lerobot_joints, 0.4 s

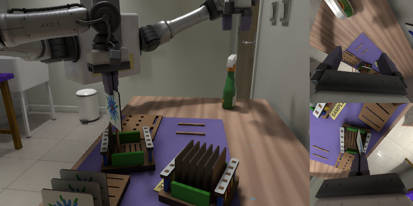R joints 104 53 -91 117 101 -94 75, 453 -234 248, 1 0 -100, -19 -98 0, 2. L joints 131 60 -107 105 114 -103 -63, 450 340 378, 0 0 -100, 95 -31 0, 94. Torso joints 361. Base. Camera 991 -546 413, -72 61 -32, 66 75 -3
{"right_j1.pos": 103.6, "right_j2.pos": 52.7, "right_j3.pos": -91.4, "right_j4.pos": 116.8, "right_j5.pos": 101.4, "right_j6.pos": -94.4, "right_j7.pos": 75.3, "right_grip.pos": 2, "left_j1.pos": 131.0, "left_j2.pos": 59.6, "left_j3.pos": -106.6, "left_j4.pos": 104.9, "left_j5.pos": 114.4, "left_j6.pos": -103.3, "left_j7.pos": -62.9, "left_grip.pos": 100, "t1.pos": 361.4, "forward.pos": 0.0, "left.pos": 0.0, "turn_left.pos": 0.0}

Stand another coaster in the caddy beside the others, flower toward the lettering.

{"right_j1.pos": 103.7, "right_j2.pos": 48.4, "right_j3.pos": -92.0, "right_j4.pos": 121.7, "right_j5.pos": 102.1, "right_j6.pos": -92.4, "right_j7.pos": 102.5, "right_grip.pos": 0, "left_j1.pos": 131.0, "left_j2.pos": 59.6, "left_j3.pos": -106.6, "left_j4.pos": 105.0, "left_j5.pos": 114.4, "left_j6.pos": -103.3, "left_j7.pos": -62.9, "left_grip.pos": 100, "t1.pos": 361.3, "forward.pos": 0.0, "left.pos": 0.0, "turn_left.pos": 0.0}
